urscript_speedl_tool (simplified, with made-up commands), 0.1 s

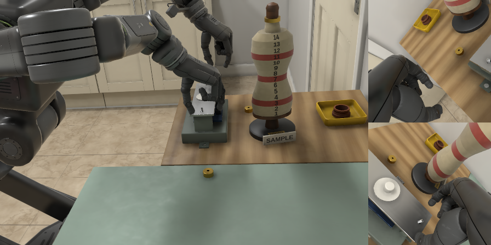R 6 422 837, -1 100 0, 99 1 13, 32, tips 15 15 125, 15 81 126, 6 43 74, -10 40 66, -21 39 60. L 57 415 1097, -1 100 1, -90 -1 44, 18, tips 15 -24 125, 16 -70 125, 6 -44 74, -10 -40 66, -21 -39 60. Base. Camera 518, -5 48 88, 99 10 0

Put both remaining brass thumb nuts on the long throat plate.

right: speedl(in_tool([-0.167, -0.045, 0.070, -0.05, 0.02, -0.70]), a=5)
right: rq_move(204)
right: set_thumb([0.000, 0.022, 0.000])
right: set_index([0.001, -0.049, 0.000])
right: set_middle([0.000, 0.000, 0.000])
right: set_ring([0.000, 0.000, 0.000])
right: set_little([0.000, 0.000, 0.000])
left: speedl(in_tool([0.133, -0.150, 0.084, -0.05, 0.05, -0.51]), a=5)
left: rq_move(209)
left: set_thumb([0.000, 0.000, 0.000])
left: set_index([0.000, 0.000, 0.000])
left: set_middle([0.000, 0.000, 0.000])
left: set_ring([0.000, 0.000, 0.000])
left: set_little([0.000, 0.000, 0.000])
set_base([0.000, 0.000, 0.00])
